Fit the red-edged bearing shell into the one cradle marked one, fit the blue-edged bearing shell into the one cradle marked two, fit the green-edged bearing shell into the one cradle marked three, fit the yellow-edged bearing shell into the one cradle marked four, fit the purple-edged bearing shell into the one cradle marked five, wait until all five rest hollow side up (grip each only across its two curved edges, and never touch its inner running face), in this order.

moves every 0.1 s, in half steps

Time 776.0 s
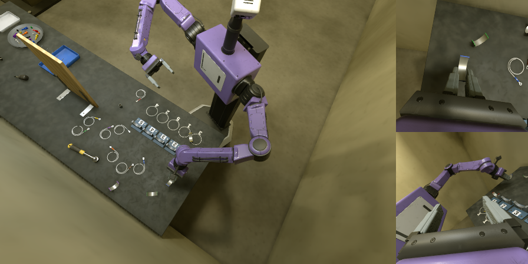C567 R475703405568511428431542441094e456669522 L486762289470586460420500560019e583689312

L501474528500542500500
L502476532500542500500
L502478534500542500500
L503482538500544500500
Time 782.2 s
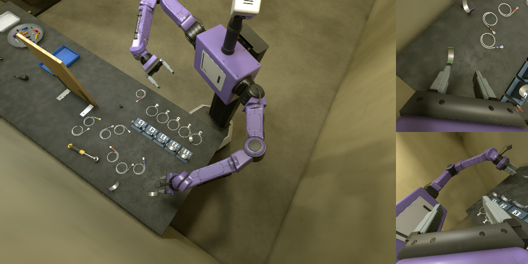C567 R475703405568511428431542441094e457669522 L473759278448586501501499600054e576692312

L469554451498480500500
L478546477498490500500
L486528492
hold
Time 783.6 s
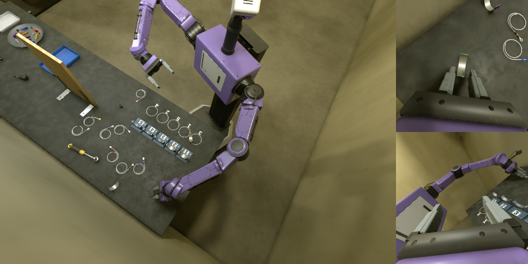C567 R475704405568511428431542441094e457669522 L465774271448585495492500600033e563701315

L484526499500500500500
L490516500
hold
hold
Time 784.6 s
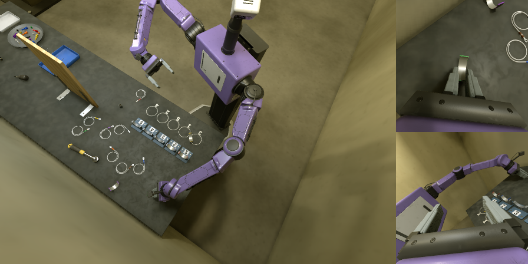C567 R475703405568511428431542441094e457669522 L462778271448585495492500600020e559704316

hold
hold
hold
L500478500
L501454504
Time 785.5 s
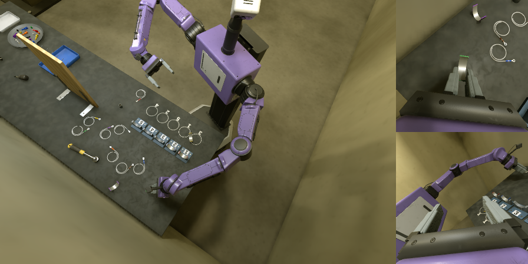C567 R475703405568511428431542441094e457669522 L463762277447585498498501600019e566695314

L516446605500534500500
L518462615502536500500
L519478623502536500500
L520488624502536500500
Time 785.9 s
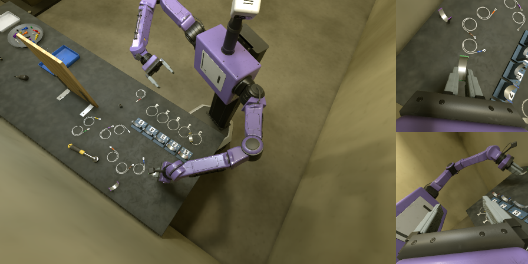C567 R475703405568511428431542441094e457669522 L467754298448585510520501598019e575689312

L520494626500536500500
L520498626500536500500
L520500624500536500500
L520506624502534500500
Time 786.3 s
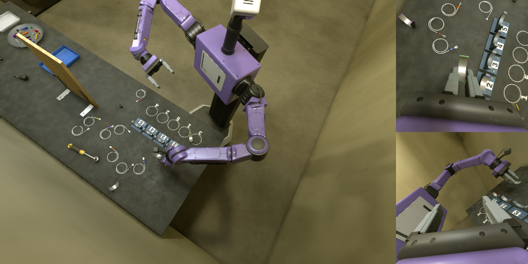C567 R475703405568511428431542441094e457669522 L470753321451585520541502591019e579688312

L516510615502530500500
L512516603502526500500
L505520574502518500500
L498524547
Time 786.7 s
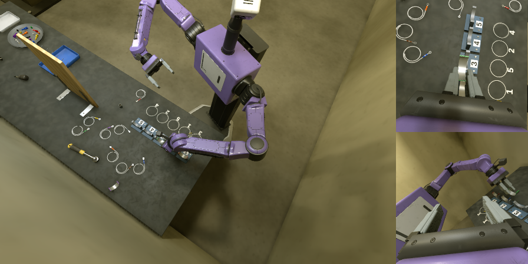C567 R475703405568511428431542441094e457669522 L472756340456585529556501583019e577688312

L496518523
L499508508500500500500
hold
hold
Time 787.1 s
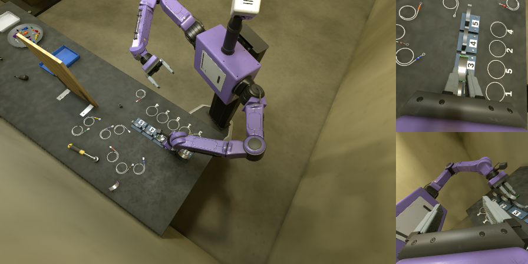C567 R475703405568511428431542441094e457669522 L472758343456585529557501582019e576689312

L500500500
hold
hold
L489512508
L478526516
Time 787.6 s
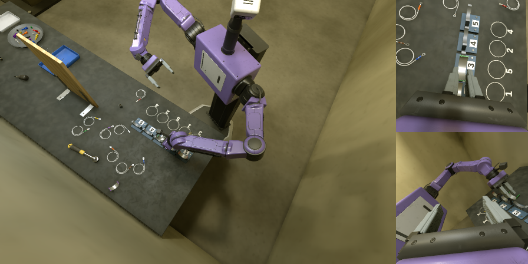C567 R475703405568511428431542441094e457669522 L471758343456585529557501582019e575689312

L473540519498500498500
L476544516
L484540511
L493534507
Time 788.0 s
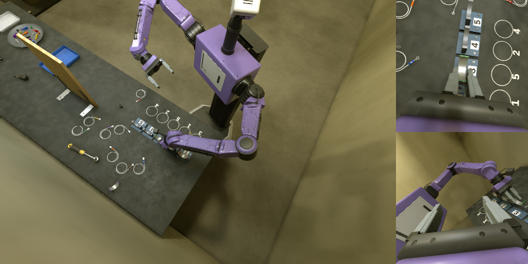C567 R475704405568511428431542441094e457669522 L467766346457586529557501582019e568691313

L498526502
L502520500
hold
L500504500
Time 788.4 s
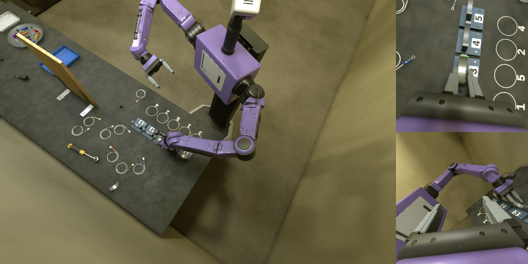C567 R475703405568511428431542441094e457669522 L467770346456585529557501582019e567693314

hold
hold
L500502500500500500535
hold
hold
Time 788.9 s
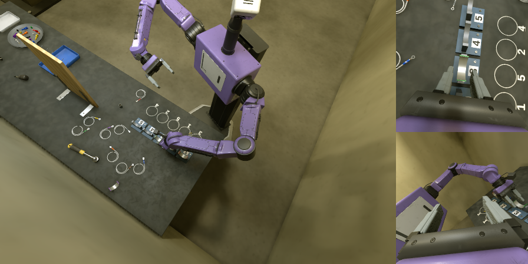C567 R475704405568511428431542441094e457669522 L467770346456585529557501582054e567693314

hold
hold
hold
L506478497
L512458498500498500500
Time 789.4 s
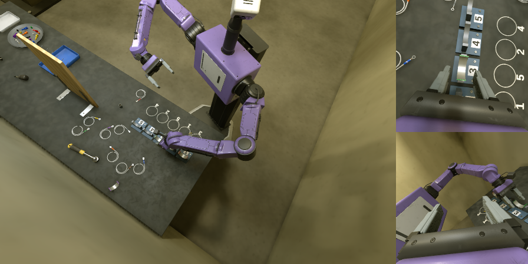C567 R475704405568511428431542441094e457669522 L467768346456585529557501582054e568693313

L519442503500490500500
L522444512500478498500
L519456517500468498500
L516470520500462498500
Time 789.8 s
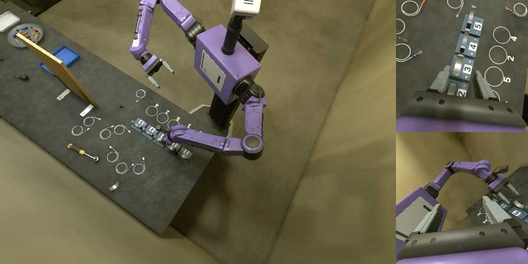C567 R475703405568511428431542441094e457669522 L471759348454586523546501589054e573687313

L514482520500460498500
L514488522500458498500
L514492524500458498500
L515494526500458498500
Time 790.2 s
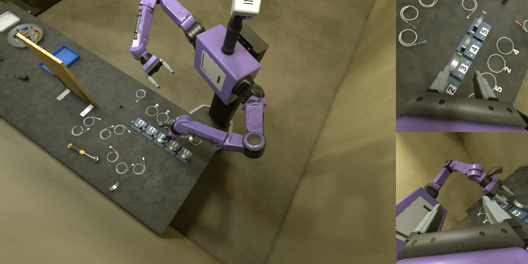C567 R475703405568511428431542441094e457669522 L473757352450586510521501598054e573682314

L515496526500458498500
L513498526500456498500
L515498526500456500500
L515498526500458500500
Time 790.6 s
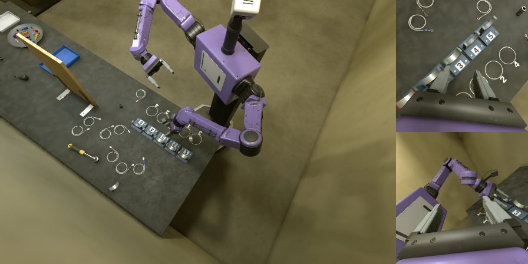C567 R475703405568511428431542441094e457669522 L476756357450587494490501600054e569679315

L519500525502458500500
L520500523502458498500
L524502522500458498500
L526500522500458498500
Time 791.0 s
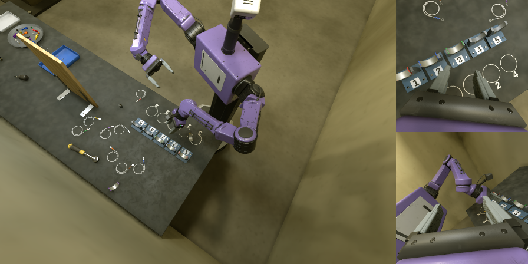C567 R475703405568511428431542441094e457669522 L480756361454587483467501594054e563677318

L528500520500458498500
L529500517502458498500
L531500515502458498500
L532500511500458500500
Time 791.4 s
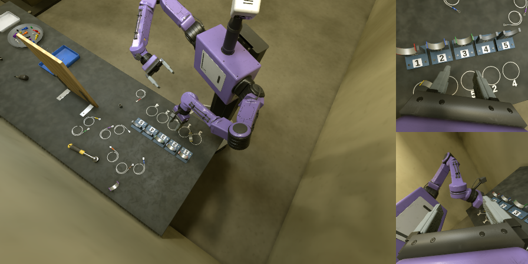C567 R475703405568511428431542441094e457669522 L486756365462588470440501580054e556675321

L536500508500458500500
L538500508500458498500
L538500506502458498500
L537502502502458498500
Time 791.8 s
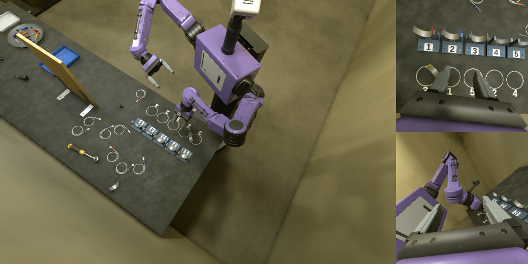C567 R475703405568511428431542441094e457669522 L493756366472588462420500560054e552674323

L538502499502458500500
L540502497502458500500
L540504497500458498500
L538506497500458498500
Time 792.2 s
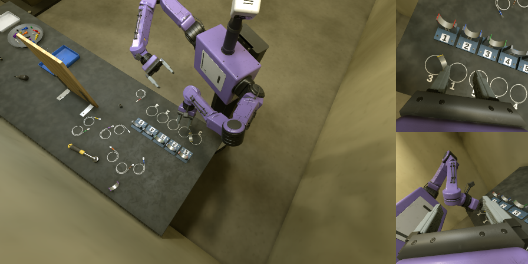C567 R475703405568511428431542441094e457669522 L500757365483588456407500536054e550674324

L536510498500458500500
L536512496502458500500
L535516494502458500500
L531520491502458500500
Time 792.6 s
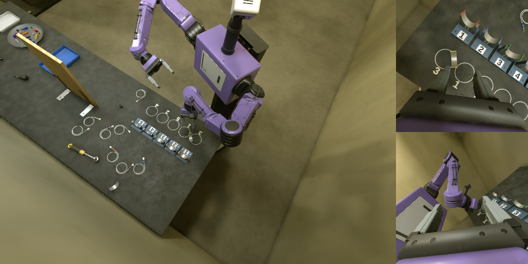C567 R475703405568511428431542441094e457669522 L507759365496589454400500509054e549677324

L527526491502460500500
L521532490502466500500
L514534489500476500500
L508534488500486500500
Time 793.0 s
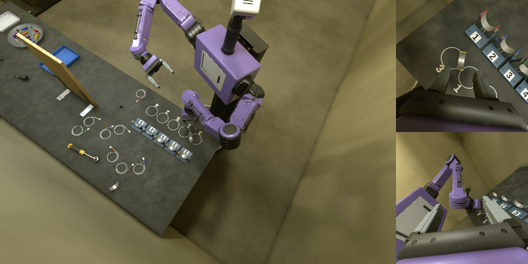C567 R475703405568511428431542441094e457669522 L510764363504589455400500490054e548682323

L505524493
L501512496
hold
hold
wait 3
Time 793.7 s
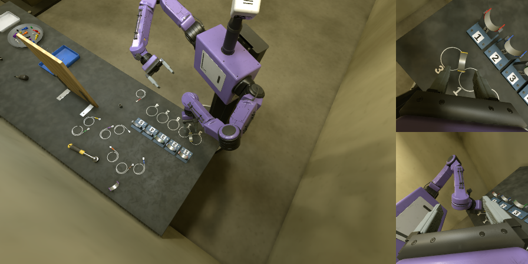C567 R475703405568511428431542441094e457669522 L510767362505589455401500488054e548684322

L501514494
L502530487500500500487
L503542483
L503542481500500500492
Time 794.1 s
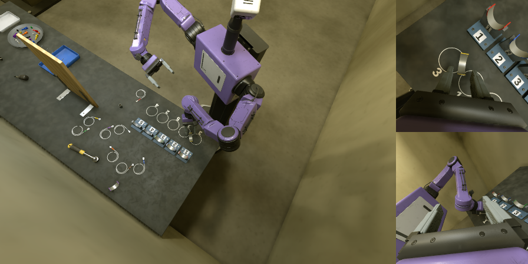C567 R475703405568511428431542441094e457669522 L511772360506589455401500488041e549686322

L503536483
L504528485
L503516491
hold
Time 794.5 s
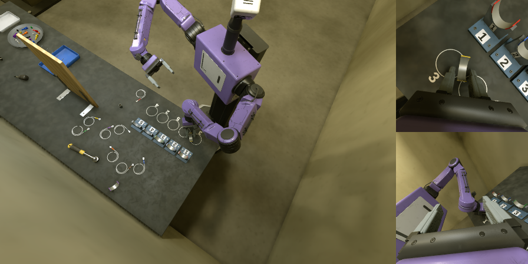C567 R475703405568511428431542441094e457669522 L511778357506589455401500488033e549689321

hold
L500500500500500500479
hold
hold
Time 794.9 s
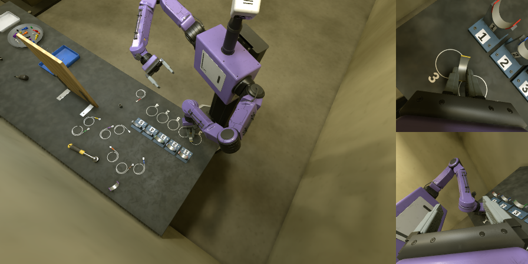C567 R475703405568511428431542441094e457669522 L511778357506589455401500488019e549689321

hold
hold
L500500500500502500492
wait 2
L500480500
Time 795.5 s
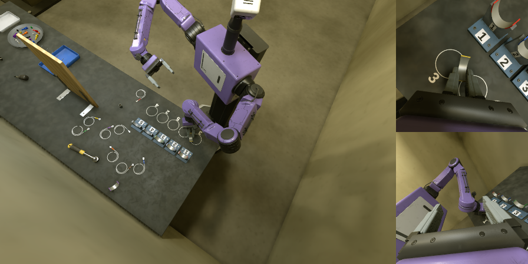C567 R475703405568511428431542441094e457669522 L511778357505589455401500488019e549689321

L500456500
L500428500
L500410500
L500402500
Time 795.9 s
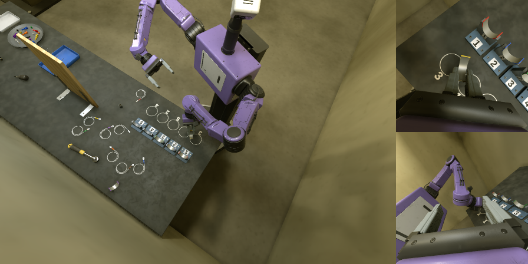C567 R475703405568511428431542441094e457669522 L511766357505589455401500489019e553682320

L500406500
L500424500500498498500
L500444500
L500468500
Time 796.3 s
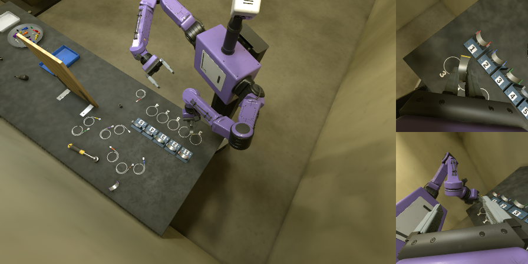C567 R475703405568511428431542441094e457669522 L511751357506589455401500488019e558674320

hold
hold
hold
B500500499
B500500493
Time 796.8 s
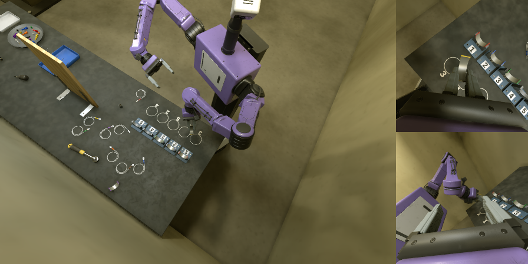C567 R475703405568511428431542441094e457669522 L511750357506589455401500488019e558673321

B500500481
B500500466
R499500504 B500500453
B500500443
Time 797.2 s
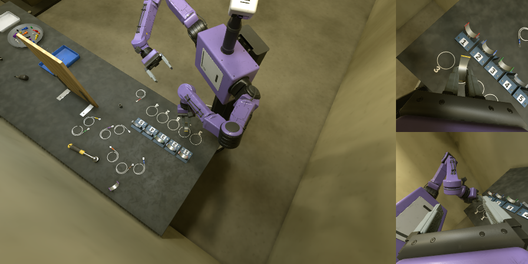C567 R471704415560511420425542449094e464669531 L502750364501589455400500499019e547673322

L498500502 B500500435
B500500429
B500500426
B500500425
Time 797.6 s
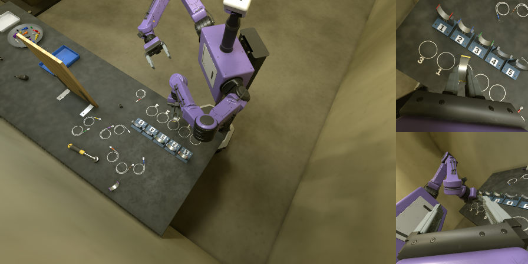C567 R467704436541511410416542466094e484669550 L486750379491589455402501520019e521673328

R500500502 B500500427
L500498500 B500500432
B500500440
B500500450
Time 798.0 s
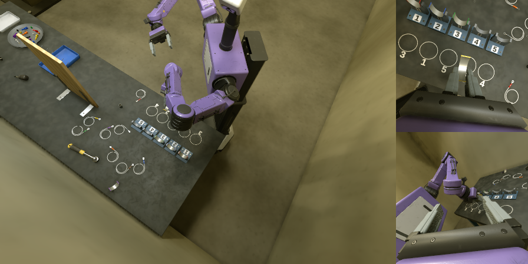C567 R467704455523511403411542484094e508669563 L474750395483589458408501539019e498673338

B500500462
R499500496 B500500474
L502500498 B500500488
R499500496 L501500496
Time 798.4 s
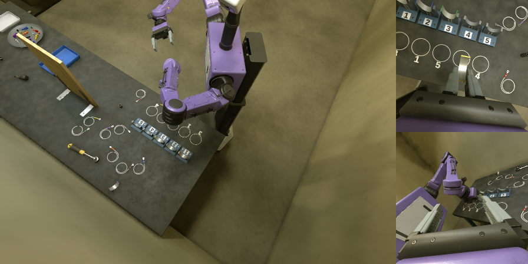C567 R468704461516511402410542490094e518669568 L471750401480589459411501545019e490673344

hold
hold
hold
L500500502
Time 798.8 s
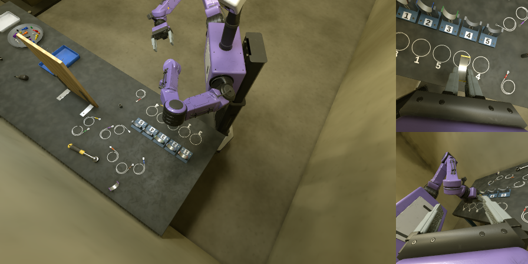C567 R468704460516511402410542489094e517669567 L471750400480589459411500545019e490673344

hold
hold
hold
L483500493500506500500
L465500486500512500500
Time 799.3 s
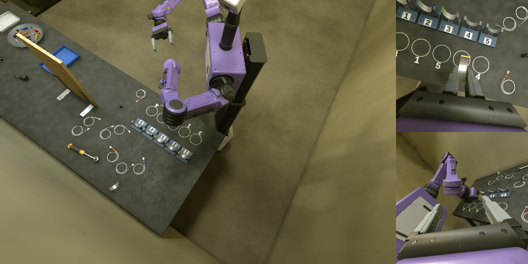C567 R468704460517511402410542489094e517669567 L471750400479589459411501546019e490673343

L452502482500522500500
L450502480500532500500
L448502479500538502500
L445500477500542502500
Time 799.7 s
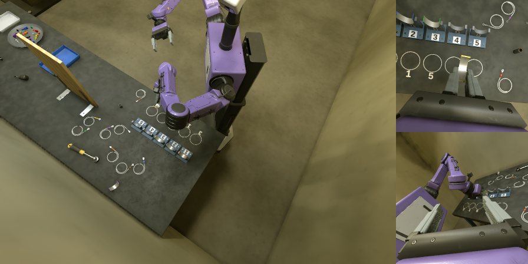C567 R468704460517511402410542489094e517669567 L461750396473589464421501561019e494673339

L447500477500542502500
L447500475500542500500
L451502472500542500500
L452502470500542502500
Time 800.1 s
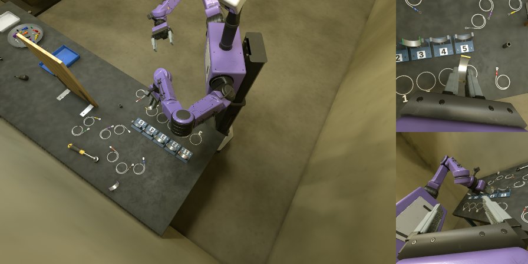C567 R468704460516511402410542489094e517669567 L451750392464589473441501581019e499675332

L456502467500542502500
L459502464500540502500
L465502461500540500500
L470502458500542500500
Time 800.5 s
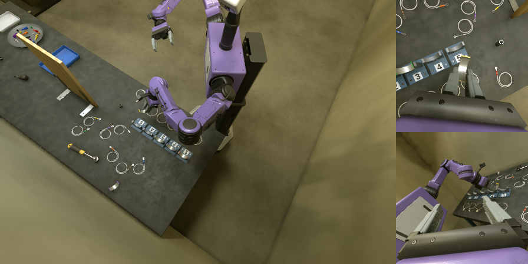C567 R468704460517511402410542489094e517669567 L444751386458589482461500592019e507678324

L478502453500542500500
L487502449500542502500
L501504449500540500500
L512502451500540500500
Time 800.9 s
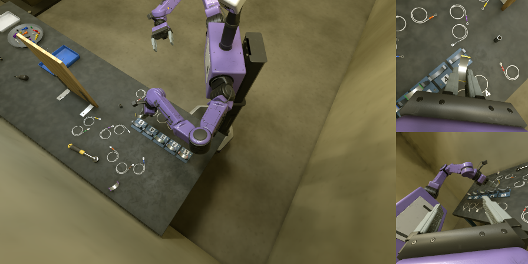C567 R468704460517511402410542489094e517669567 L440752376455589496491500600019e519684316

L520502454500540500500
L527502455500542500500
L531504456500542500500
L533504458500542500500
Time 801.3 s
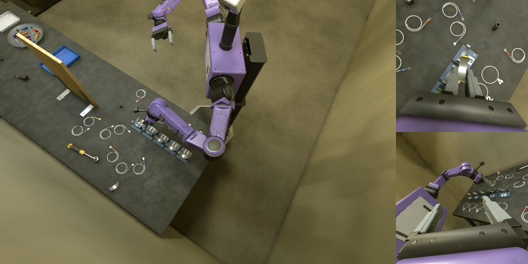C567 R468704460517511402410542489094e517669567 L445752367455589508518500598019e535693311

L533506458500542500500
L531508458500542500500
L531512456500538498500
L529516458500534498500
